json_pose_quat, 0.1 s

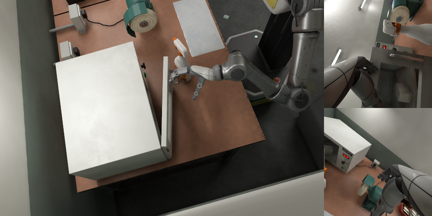R 573 -96 1189, 0 0 -100, 100 0 0, 104, tips 9 -10 133, 25 112 135, 7 113 135, -11 113 131. L 645 386 1003, 72 28 -64, -59 72 -35, 104, tips 9 10 133, 25 -112 135, 7 -112 136, -11 -113 131. Camera 747 839 2015, 1 -36 -93, -96 25 -11
{"right": {"position": [0.573, -0.096, 1.189], "rotation": [0.000, 0.707, 0.707, -0.002], "gripper": 0.104, "thumb": [0.009, -0.010, 0.133], "index": [0.025, 0.112, 0.135], "middle": [0.007, 0.113, 0.135], "ring": [-0.011, 0.113, 0.131]}, "left": {"position": [0.645, 0.386, 1.003], "rotation": [0.425, -0.371, 0.825, -0.023], "gripper": 0.104, "thumb": [0.009, 0.010, 0.133], "index": [0.025, -0.112, 0.135], "middle": [0.007, -0.112, 0.136], "ring": [-0.011, -0.113, 0.131]}}

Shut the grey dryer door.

{"right": {"position": [0.573, -0.096, 1.190], "rotation": [0.000, 0.707, 0.707, -0.001]}, "left": {"position": [0.675, 0.378, 1.001], "rotation": [0.455, -0.351, 0.818, -0.006]}}
